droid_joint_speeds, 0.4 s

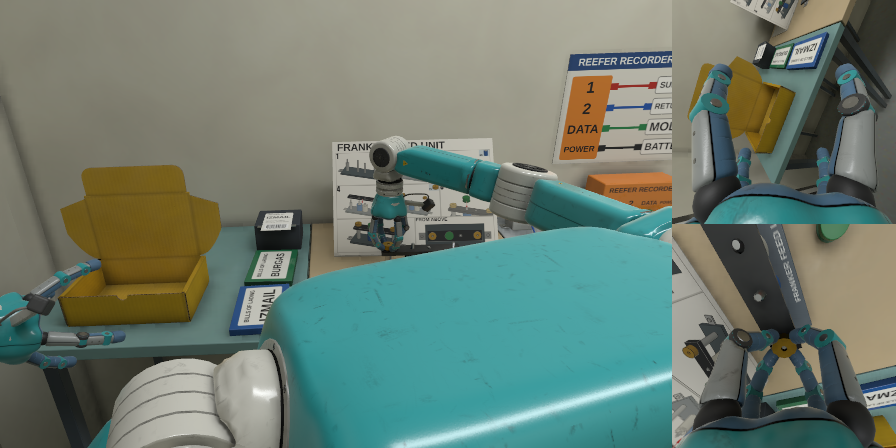R joints 88 24 -61 41 -100 96 117, 619 -153 77, 0 0 -100, -11 99 0, 20, tips 0 -17 123, 17 0 122, 0 17 123, -17 0 123. L joints 2 42 48 123 -82 88 -129, 373 426 183, 69 -62 -37, -71 -68 -19, 126, tips 0 73 123, 73 0 123, 0 -73 123, -73 0 123. Torso joints 399. Base. Camera -232 238 532, 88 -27 -40, -31 -95 -3

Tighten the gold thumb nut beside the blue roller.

[-0.02, 0.03, 0.03, 0.07, -0.03, 0.01, 1.19, 0.95, 0.000, 0.000, 0.000, 0.000, 0.000, 0.000, 0.000, 0.000, 0.000, 0.000, 0.000, 0.000, 0.00, 0.00, 0.01, 0.00, 0.00, 0.00, 0.00, 0.00, 0.000, 0.000, 0.000, 0.000, 0.000, 0.000, 0.000, 0.000, 0.000, 0.000, 0.000, 0.000, 0.000, 0.000, 0.000, 0.000]
